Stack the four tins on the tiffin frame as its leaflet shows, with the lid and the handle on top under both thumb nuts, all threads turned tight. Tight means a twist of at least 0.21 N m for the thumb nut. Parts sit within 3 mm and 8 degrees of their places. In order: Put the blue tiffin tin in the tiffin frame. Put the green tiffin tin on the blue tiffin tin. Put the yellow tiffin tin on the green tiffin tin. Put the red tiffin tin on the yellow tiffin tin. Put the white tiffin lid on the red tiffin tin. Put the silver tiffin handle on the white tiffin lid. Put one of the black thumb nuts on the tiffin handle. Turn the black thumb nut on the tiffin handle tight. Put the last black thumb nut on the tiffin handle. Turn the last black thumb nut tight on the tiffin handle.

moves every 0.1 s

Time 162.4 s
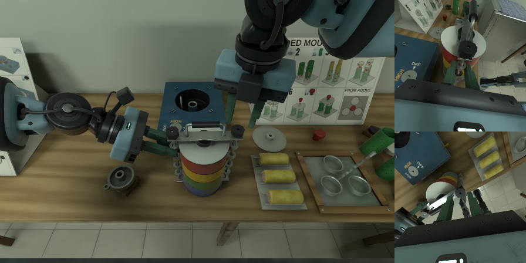C550 R520568313500600500598500478034e595518293 L487589312587550501501500400021e376536277 E500550

R500500500500443499500
R499500500500443500500
R500501500499442500500
R500500500500442500500
R500500500500442500500e499508503
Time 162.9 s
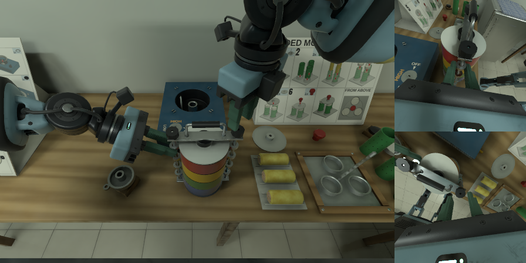C550 R520568313500600500565500576034e594524294 L487589312587550501501500400021e376536277 E500550

R500500500500442500500
R500500500500442500500
R500501500500442499500
R500500500500442499500e498505502
R500500500500443500500
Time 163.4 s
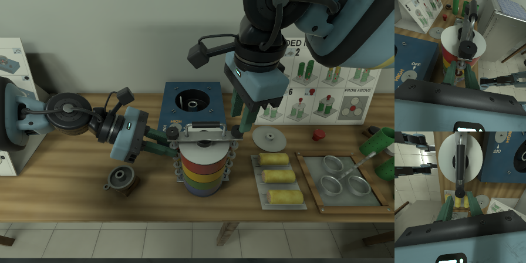C550 R520568313500600500463500593034e594528296 L487590312587550501501500400021e376536277 E500550

R500500500499443500500
R500500500499442500500
R500500500500442500500
R500500500500442500500e500506501
R500500500500442499500
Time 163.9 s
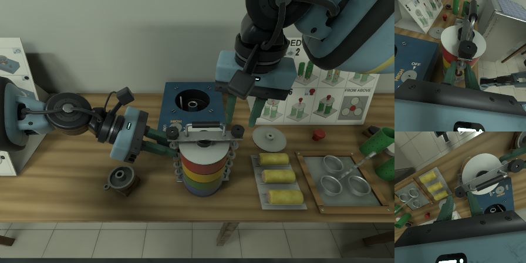C550 R520568313500600500401500511034e594533297 L487590312587550501501500400021e376536277 E500550

R500500500500442499500
R500501500500442500500
R500500500500442500500
R500500500500443500500e498504501
R500500500500447499500
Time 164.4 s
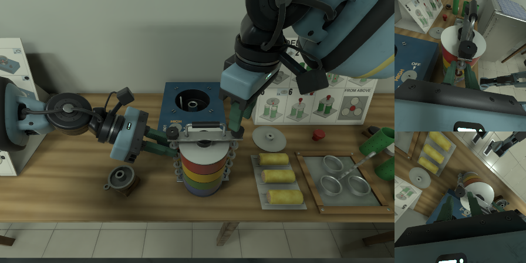C550 R520568313499600500444500417034e593537298 L487590312587550501501500400021e376536277 E500550

R500500500500466499500
hold
hold
R500500500500500500500
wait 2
R500514500e505498498
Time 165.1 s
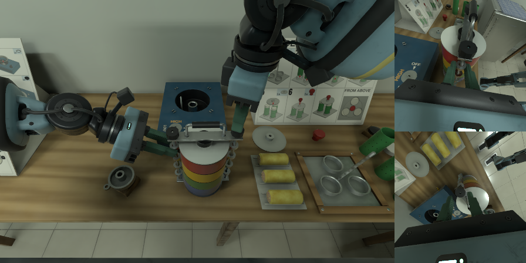C550 R520569313500600500462500408034e592537298 L487590312587550501501500400021e376536277 E500550

R500526500e508500497
R501520500
R500507500500499500466
hold
hold
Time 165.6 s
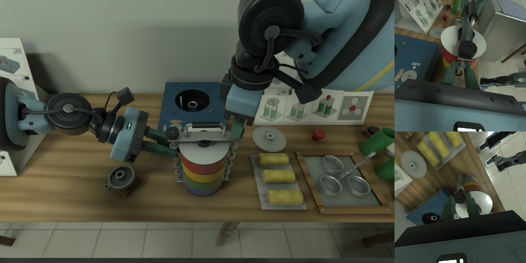C550 R520576313500600500462500407026e594538297 L487590312587550501501500400021e376536277 E500550

hold
R500500500500504500500e502495499
R500500500500525501500e503485497
R500500500500547501500
R500500500500557501500e503489497
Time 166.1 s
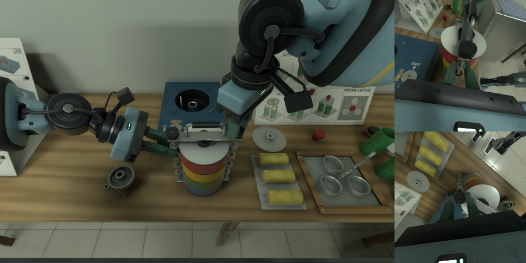C550 R520576313500600500424500435026e595534296 L487590312587550501501500400021e376536277 E500550

R500500500500559500500
R500500500501559500500
R500500500501559500500
R500500500501560500500e501491498
R499500500501560500500
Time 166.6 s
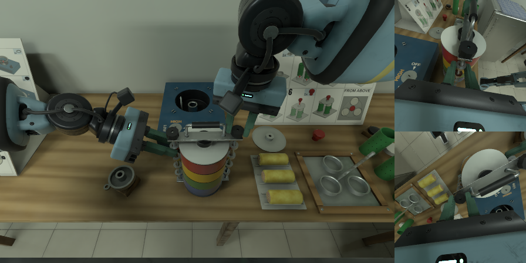C550 R520576313500600500408500540026e595530296 L487590312587550501501500400021e376536277 E500550

R499500500501559500500
R499500500501559500500e500490498
R499500500501559500500
R499500500501559500500
R499500500501559500500e500490497
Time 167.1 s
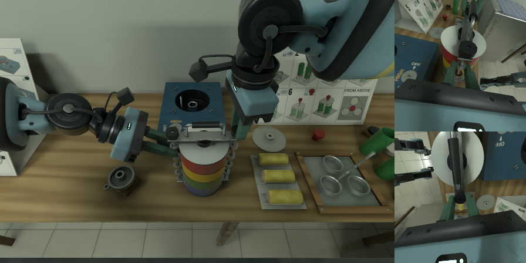C550 R520576313500600499495501600026e595525295 L487590312587550501501500400021e376536277 E500550

R499500500501559500500
R499500500501557500500
R499500500501555500500
R499500501501556500500
R499499501501558500500
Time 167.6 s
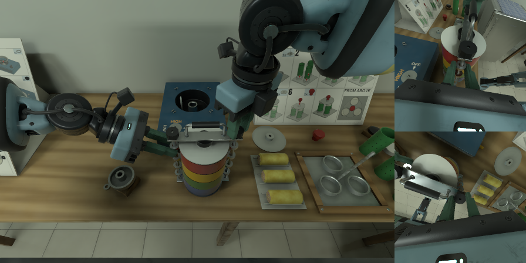C550 R520576313500600499585501553026e595521294 L487590312587550501501500400021e376536277 E500550

R499499501501559499500
R499499501501559499500
R499499501501559499500
R499499501501559499500e497486496
R500499501501559499500
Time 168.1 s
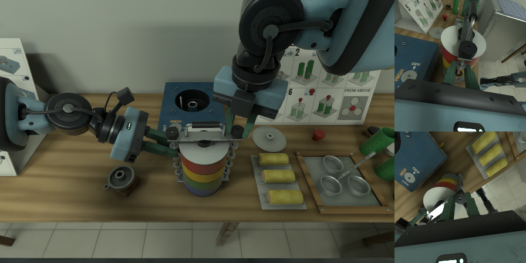C550 R520576313499600499585500447026e595516292 L487590312587550501501500400021e376536277 E500550

R500499501501557499500
R500499501500539499500
R500499501500516499510
R500499501500503499508
R500499500500500500500
